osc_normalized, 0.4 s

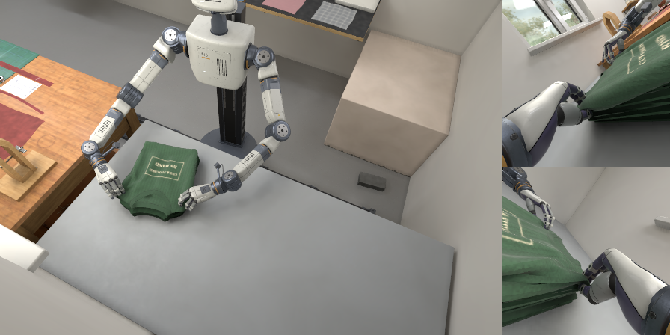R 769 -221 78, 34 47 -81, 48 66 58, 3, tips 15 33 123, 21 51 126, 4 50 126, -12 47 122, -28 86 110. L 727 69 58, 38 -48 -79, -48 63 -62, 17, tips 15 -47 124, 20 -81 125, 4 -78 126, -13 -52 122, -29 -52 110. Base. Camera 1251 461 1299, -53 -12 -84, -27 96 4

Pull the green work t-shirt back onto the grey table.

[0.002, -0.003, 0.000, 0.000, 0.000, 0.000, 1.00, 0.001, 0.023, -0.009, 0.001, -0.008, -0.005, 0.000, 0.000, 0.000, 0.000, 0.000, 0.000, -0.001, -0.003, -0.002, 0.000, 0.000, 0.000, 0.000, 0.000, 0.000, 1.00, 0.022, -0.157, -0.097, 0.000, 0.105, -0.026, 0.001, 0.064, -0.014, 0.000, 0.006, 0.000, 0.013, -0.037, -0.006, 0.000, 0.000, 0.000]
